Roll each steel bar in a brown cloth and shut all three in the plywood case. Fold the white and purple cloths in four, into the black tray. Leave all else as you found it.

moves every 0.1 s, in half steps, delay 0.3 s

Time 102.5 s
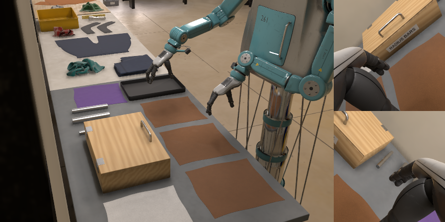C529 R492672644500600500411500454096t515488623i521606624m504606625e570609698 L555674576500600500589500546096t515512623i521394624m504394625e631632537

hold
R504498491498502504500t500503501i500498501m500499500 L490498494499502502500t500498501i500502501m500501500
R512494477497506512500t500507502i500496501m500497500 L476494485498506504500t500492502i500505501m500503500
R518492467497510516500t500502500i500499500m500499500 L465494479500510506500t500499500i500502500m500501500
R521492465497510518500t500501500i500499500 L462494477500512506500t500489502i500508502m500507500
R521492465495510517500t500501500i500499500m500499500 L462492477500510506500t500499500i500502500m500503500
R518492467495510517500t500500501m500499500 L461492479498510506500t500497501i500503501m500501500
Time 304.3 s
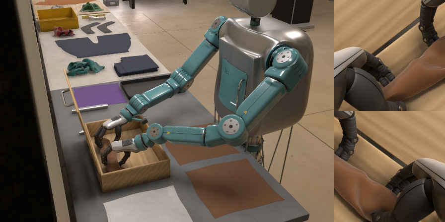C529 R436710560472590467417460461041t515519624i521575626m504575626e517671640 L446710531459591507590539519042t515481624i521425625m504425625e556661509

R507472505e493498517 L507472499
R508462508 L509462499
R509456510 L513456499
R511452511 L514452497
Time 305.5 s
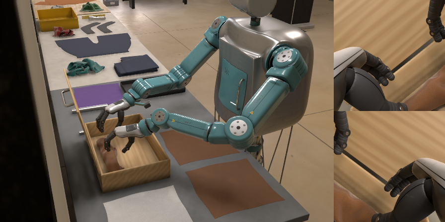C529 R439693563472590467417460461045t515517624i521577626m504577626e515671647 L451693530459591507590539519046t515484625i521423625m504423625e559657500

R503458529517490501500 L526458496497500486500e497466471
R503464534517490501500 L530464495495502485500
R502472536518490499500 L533472494495502485500
R503480538518488499500t500499500 L535482495497502486500
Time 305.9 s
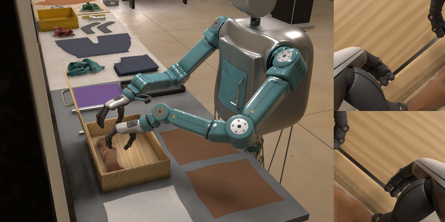C529 R440688566473592472418463456045t515517624i521577626m504577626e513669649 L454688530463593506592535519046t515484625i521423625m504423625e559655498

R503488545514482502500 L537490494498502488500
R501496548512476503500m500501500 L540496493498502490500
R500500552510472502500 L542500492498502490500
R501500555509470499500t500499500i500501500 L544500493499502491500
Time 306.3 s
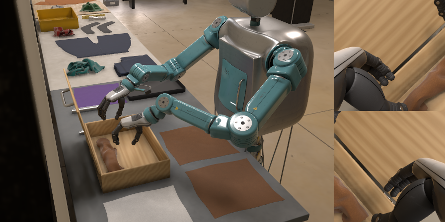C529 R440683575475595482423469444045t515517624i521577626m504577626e508664656 L461683529473596504595526517046t515484625i521423625m504423625e560650493

R501500559509470499500 L547500492499502491500
R500500563510472502500t500499500m500501500 L549500492499502491500i500499500
R500500567510472502500 L551500491498502490500
R499500569508472501500t500499500i500501500 L553500492498502490500
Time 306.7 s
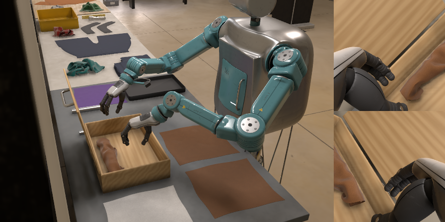C529 R441683586477596484437473428047t515516624i521577626m504578626e507660668 L471683527479598503597521515046t515484625i521423625m504423625e564649488

R498500573508472501500 L556500491499502491500e533486473
R498500577511472500500t500499500m500501500 L558500490499502491500m500499500
R498502582511472500500 L561500489499504491500
R499502584510470502500t500499500i500501500 L563500490499504491500
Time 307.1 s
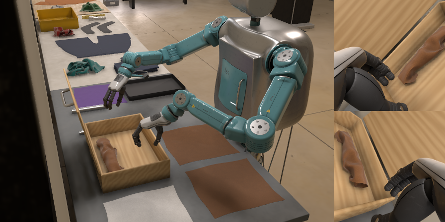C529 R441683601478597486454477414048t515515624i521578625m504578626e507654681 L482683525485599502598515514046t515484625i521422625m504423625e570648483

R498502588510470502500 L566500488498502490500
R497502590510472502500t500499500m500501500 L569500490498502490500t500501500
R497504594511472500500 L570500488499502491500
R498504599511470500500t500499500i500501500 L573500487499502491500
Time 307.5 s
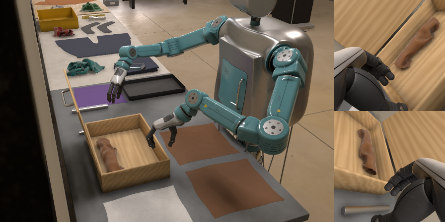C529 R440683618479597489473483405050t515515624i521579625m504579626e509648691 L496683523491600502599509511047t515484625i521422625m504422625e579645477

R496502602510470502500 L576500489498502490500
R496502598510474502500 L572500489497502492500
R498502562506484500500 L547500492
hold
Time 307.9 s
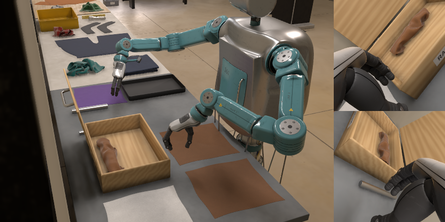C529 R439684639480598491494490401051t515514624i521580625m504580626e511644697 L512683520497600501599503510047t515484625i521422625m504422625e589642472

L500502500501500498500
hold
R500500500 L500500500
hold
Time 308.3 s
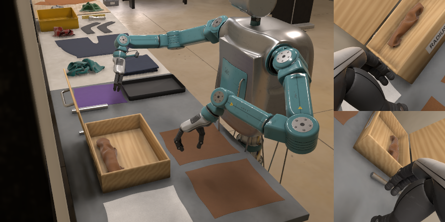C529 R439684650481598492504493400052t515514624i521580625m504580626e511642699 L520683519500600500600500509047t515485625i521422625m504422625e597639470

hold
R499500502
hold
hold
hold
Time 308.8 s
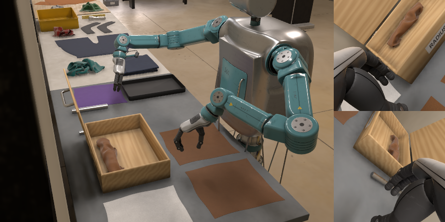C529 R439684650481598493504493400052t515514624i521580625m504580626e511641699 L520683519500600500600500509047t515485625i521422625m504422625e597639470

hold
R502500501 B500499501
R503500503 B499499503
R502500505500502500500 B499498504
R504500506 B499497505
R505502509500502500500 B499497506
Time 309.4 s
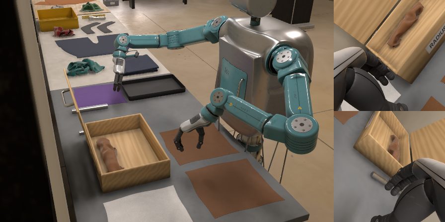C529 R439684650481598493504493400052t515514624i521580625m504580626e511641699 L520683519500600500600500509047t515485625i521422625m504422625e597639470

R505502509500504500500 B498496508
R507500509 B498495509
R508498512500504500500 B498495510
R507500514500506500500 B498494511
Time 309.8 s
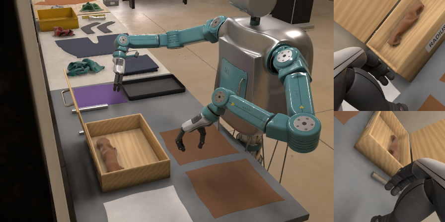C529 R439684650481598493504493400052t515514624i521580625m504580626e510641701 L522683519500600500599500511047t515485625i521422625m504422625e600639472

R507500514500506500500 B497494512
R509500515500506500500 B497493514
R512500518500506500500 B497492515
R511500520500506500500e516484524 B497492516
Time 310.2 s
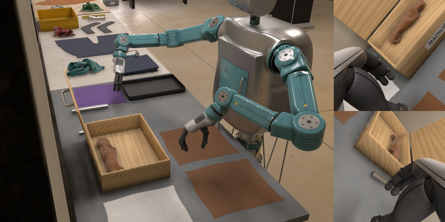C529 R439684650480598493504493400052t515514624i521580625m504580626e509640704 L524683519500600500599500515047t515485625i521422625m504422625e604639475

R509500519500506500500 B496492516
R512500518500508500500 B496491517
R515500521500508500500 B496491518
R514500523500508500500 B496490519
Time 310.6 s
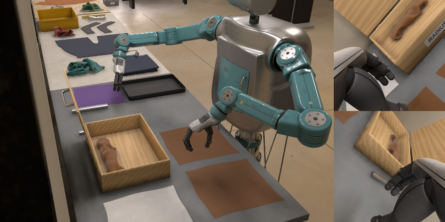C529 R439684650480598493504493400052t515514624i521580625m504580626e508638707 L528683520500600500598500519047t515485625i521422625m504422625e609639478

R512500522500508500500 B496490520
R514500523500508500500 B496489521
R516500524500508500500 B496489522
R515500526500510500500 B495489522
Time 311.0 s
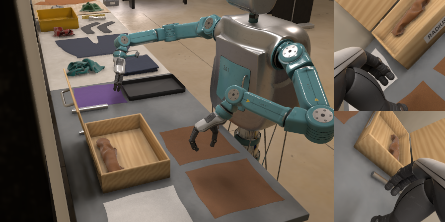C529 R439684650480598493504494400052t515514624i521580625m504580626e506635712 L533683521500600500597500525047t515485625i521422625m504422625e616639483

R515502526500510500500 B495489522
R517500527498510499500 B495488523
R517500527498510499500 B495488523
R517500527500508500500 B495488523
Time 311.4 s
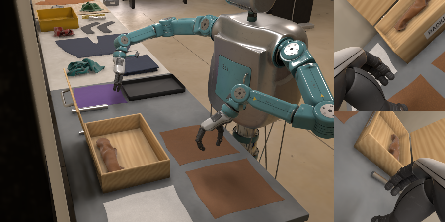C529 R439684650480598493504494400052t515514624i521580625m504580626e503629717 L539683522500600500595500531047t515485625i521422625m504422625e624639490

R518500525500508500500 B495488524
R518500525500510500500 B495488524
R517500527501510498500 B495487524
R516500529500510500500 B495487524
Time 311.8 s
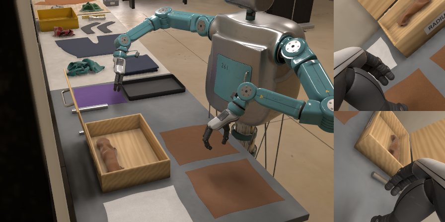C529 R439684650480598493504493400052t515514624i521580625m504580626e498618721 L545683524500600500592500538047t515485625i521422625m504422625e632639498

R514500528500510500500 B495488524
R514500528500510500500 B496488524
R517500527500510500500 B496488523
R517500527500510500500 B495488523
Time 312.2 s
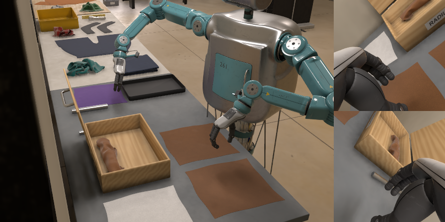C529 R439684651480598493504494400052t515514624i521580625m504580626e491605720 L551683526500600500589500545047t515485625i521422625m504422625e640639507

R517500527500510500500 B495488523
R517500527500510500500 B495488523
R516500524501508498500 B495489522
R514500523500508500500 B495489521
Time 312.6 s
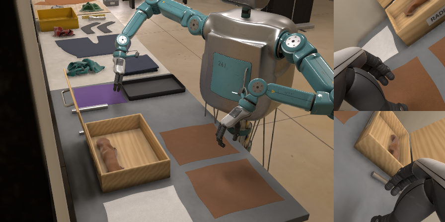C529 R439684650480598493504494400052t515514624i521580625m504580626e485597720 L558683529500600500585500552047t515485625i521422625m504422625e649639519

R514500523500510500500 B496489521
R514500523500508500500 B496490521
R512500522500508500500 B496490520
R515500521500508500500 B496490518
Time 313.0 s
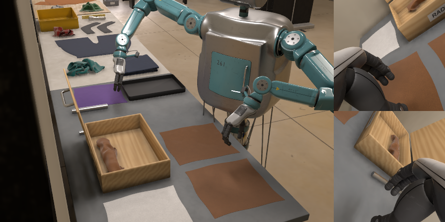C529 R439684651480598493504494400052t515514624i521580625m504580626e482594720 L562683532500600500582500557047t515485625i521422625m504422625e653639526

R513500521500508500500 B496491518
R511500520501508498500 B496491517
R512500518501506498500 B497492516
R510500517500506500500 B497492515
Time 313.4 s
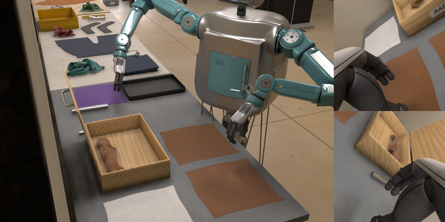C529 R439684651480598493504493400052t515514624i521580625m504580626e478592721 L566683535500600500578500562047t515485625i521422625m504422625e657639535

R509500515500506500500 B497493514
R509500515500506500500 B497493513
R509500515 B498494512
R508500512500504500500 B498495511
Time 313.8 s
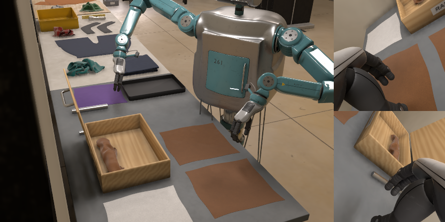C529 R439684650481598493504494400052t515514624i521580625m504580626e475590721 L570683537500600500575500566047t515485625i521422625m504422625e661639542

R507500509500504500500 B498495509
R505500509500504500500 B498496508
R504500510500504500500 B498496507
R504500506 B499497506
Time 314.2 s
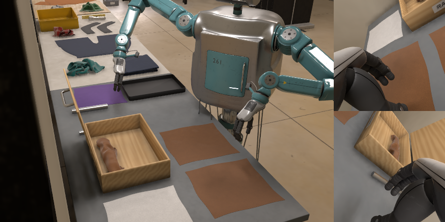C529 R439684650481598493504494400052t515514624i521580625m504580626e473589721 L572683539500600500573500569047t515485625i521422625m504422625e663639547

R503500503 B499498505
R501500503 B499499503
R503500503500502500500 B500499502
hold
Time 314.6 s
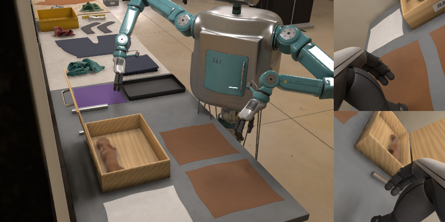C529 R439684651480598493504494400052t515514624i521580625m504580626e472588722 L574683540500600500571500570047t515485625i521422625m504422625e664639551

hold
hold
hold
R461514499500494500500t500501500i500499500m500499500
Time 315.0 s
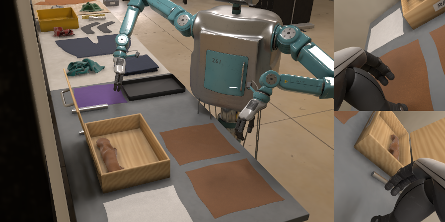C529 R439684651480598493504494400052t515514624i521580625m504580626e471588722 L574683540500600500571500571047t515485625i521422625m504422625e665639552

R423530498503488499500e468564493
R407538500504484500500t501505500i500497500m500498500e463580489
R410536501504484500500t500502500i500498500
R420534499504484500500t500504500i500497500m500498500
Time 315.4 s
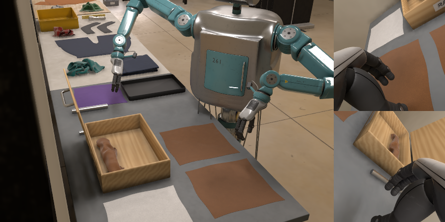C529 R434686650481598492507494400051t515514624i521580625m504580626e470590721 L574683540500600500571500571047t515485625i521422625m504422625e665639552

R429534498504486500500t500501500i500499500
R435532499504486500500
R445530501504486502500i500499500m500499500
R459530500504486502500
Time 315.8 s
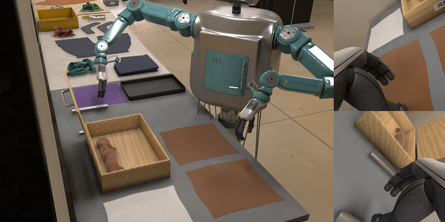C529 R414695650483598493520497402045t515518624i521577626m504577626e460609714 L574683540500600500571500571047t515485625i521422625m504422625e665639552

R470530498504486502500
R481528499m500499500
R487526499502498501500
R494516500
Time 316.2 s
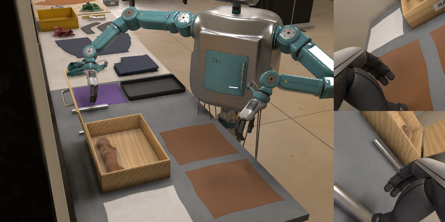C529 R405701650484598494531499405044t515518624i521576626m504577626e455617705 L574683540500600500571500571047t515485625i521422625m504422625e665639552

R498506499500500500500
hold
hold
R499510502
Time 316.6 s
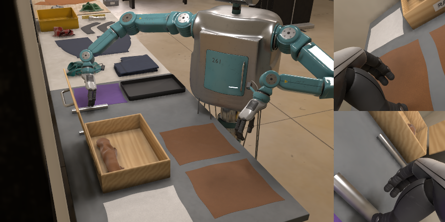C529 R403705650484598494532500405043t515518624i521576626m504576626e454620702 L574683540500600500571500571047t515485625i521422625m504422625e665639552

R497520503
R497524501
R496522500
R497524503
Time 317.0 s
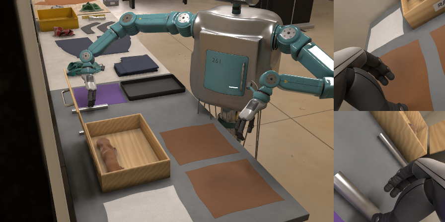C529 R403707650484598494532500405043t515518624i521576626m504576626e453621701 L574683540500600500571500571047t515485625i521422625m504422625e665639552

R497524503
R495524502
R497522501
R499514502
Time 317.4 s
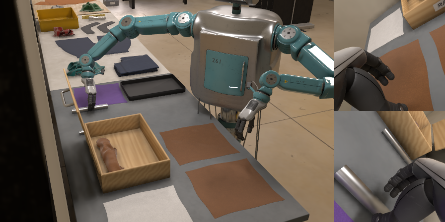C529 R402712650484598494532499405043t515518624i521576626m504576626e453625698 L574683540500600500571500571047t515485625i521422625m504422625e665639552

R500504500
hold
hold
Rt500505500i500495500m500494500
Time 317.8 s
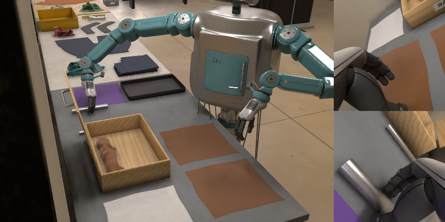C529 R402715651484598494532499405043t515518624i521576625m504576626e453627696 L574683540500600500571500571047t515485625i521422625m504422625e665639552

hold
Ri500495500m500494500
Rt500504500i500494500m500494500
Rt500504500m500494500
Rt500504500i501494500m500494500
Rt500505500i501494500m500494500
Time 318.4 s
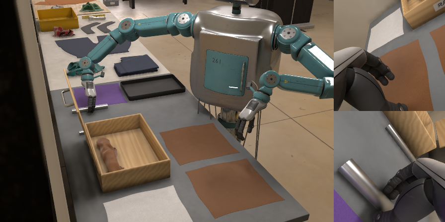C529 R402715650484598494532499405034t515522624i521571626m504570626e453627696 L574683540500600500571500571047t515485625i521422625m504422625e665639552

Rt500499500i500494500m500494500
Ri500494500m500499500
Ri500494500
Rt500503500i500497500m500497499
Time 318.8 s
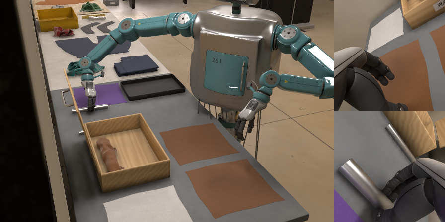C529 R402715651484598494532499405023t515525625i521564626m504562626e453627697 L574683540500600500571500571047t515485625i521422625m504422625e665639552

Rt501516496i499491496m500493497
Rt502529491i499483493m500489496
Rt504538485i499477489m501486494
hold
Ri500476489m501486493
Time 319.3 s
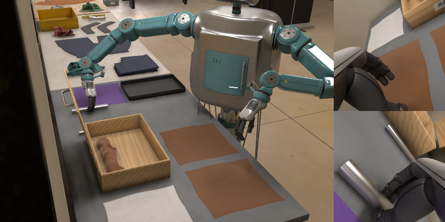C529 R402715650484598494532499405020t515525624i521560626m504561626e453627696 L574683540500600500571500571047t515485625i521422625m504422625e665639552

hold
hold
hold
R502498501
